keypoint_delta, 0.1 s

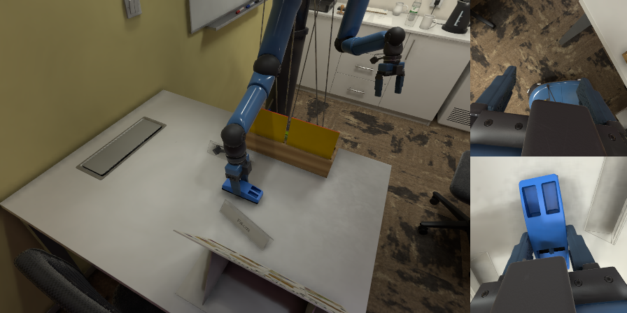R 47 788 685, 15 99 -8, -46 0 -89, 52. L 687 623 1099, 11 93 -36, -96 0 -30, 94. Base. Camera 1144, 2 68 73, 100 -3 0

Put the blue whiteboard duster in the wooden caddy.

R502473500496501491505501508 L500500500500500500500500500 B500500500
